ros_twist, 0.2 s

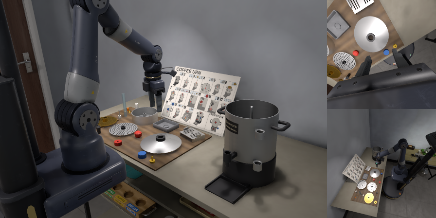R 429 31 1002, 0 -1 -100, -32 -95 1, 60. Base. Camera -342 -832 1460, 64 67 -38, 71 -70 -6

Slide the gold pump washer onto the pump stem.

twist: {linear: {x: -0.039, y: 0.226, z: -0.072}, angular: {x: 0.01, y: 0.01, z: -0.07}}
gripper: {position: 0.060}
cmd_vel: {linear: {x: 0.000, y: 0.000}, angular: {z: 0.00}}
